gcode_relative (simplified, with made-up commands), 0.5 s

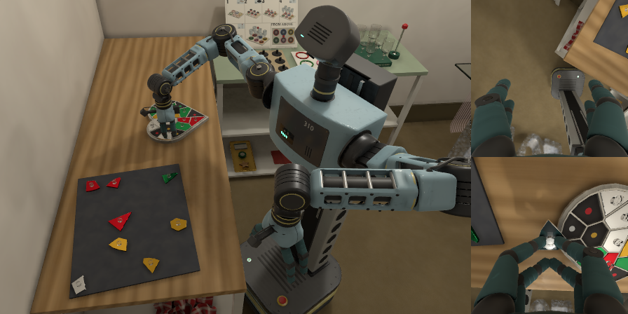R 307 -484 71, -6 4 -100, -43 -90 -1, 9, tips 19 -11 130, 19 14 130, -19 6 128, -19 -6 128. L 405 245 285, 0 0 -100, 0 -100 0, 112, tips 19 66 131, 19 -66 131, -19 -66 131, -19 66 131. Base. Camera 754 519 995, -44 -56 -70, -81 58 4

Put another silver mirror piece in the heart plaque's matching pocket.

T1 G91 G1 X-10.3 Y-27.0 Z-17.1 A-0.1 B-0.1 C5.7 S0.0
T2 G91 G1 X0.0 Y-0.4 Z0.1
